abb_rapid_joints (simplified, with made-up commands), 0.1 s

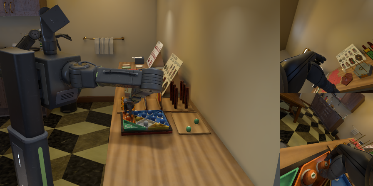R joints 93 64 -120 122 93 -28 -26, 404 -155 41, 2 5 -100, 29 95 5, 14, tips 13 21 104, 13 56 106, 5 38 53, -9 36 47, -18 35 43. L joints 141 113 -98 119 106 -58 -10, 397 430 397, 61 -22 -76, -72 26 -64, 81, tips 13 10 103, 18 -89 104, 3 -90 105, -11 -90 102, -24 -88 86. Torso joints 683. Base. Camera -541 -1108 606, 70 64 -31, 67 -74 0
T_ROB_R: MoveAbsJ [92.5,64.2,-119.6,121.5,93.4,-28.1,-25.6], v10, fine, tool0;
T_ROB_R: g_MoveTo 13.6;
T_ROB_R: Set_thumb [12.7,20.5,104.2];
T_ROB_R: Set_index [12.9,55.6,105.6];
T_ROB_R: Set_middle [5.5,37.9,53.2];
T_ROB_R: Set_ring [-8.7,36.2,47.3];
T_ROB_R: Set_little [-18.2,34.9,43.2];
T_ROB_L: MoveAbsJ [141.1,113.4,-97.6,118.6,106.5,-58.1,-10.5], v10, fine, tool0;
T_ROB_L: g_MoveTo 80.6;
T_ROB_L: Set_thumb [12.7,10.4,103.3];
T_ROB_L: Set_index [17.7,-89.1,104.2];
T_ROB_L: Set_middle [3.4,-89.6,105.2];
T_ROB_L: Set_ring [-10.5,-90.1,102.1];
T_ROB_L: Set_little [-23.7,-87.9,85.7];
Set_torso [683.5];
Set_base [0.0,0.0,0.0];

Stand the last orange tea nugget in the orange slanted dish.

T_ROB_R: MoveAbsJ [92.4,64.2,-119.6,121.5,93.3,-28.0,-25.5], v10, fine, tool0;
T_ROB_R: g_MoveTo 18.6;
T_ROB_R: Set_thumb [12.7,17.0,104.2];
T_ROB_R: Set_index [12.9,58.4,105.5];
T_ROB_R: Set_middle [5.5,37.9,53.1];
T_ROB_R: Set_ring [-9.0,35.7,46.9];
T_ROB_R: Set_little [-17.9,34.9,43.2];
Set_base [0.0,-0.1,0.0];
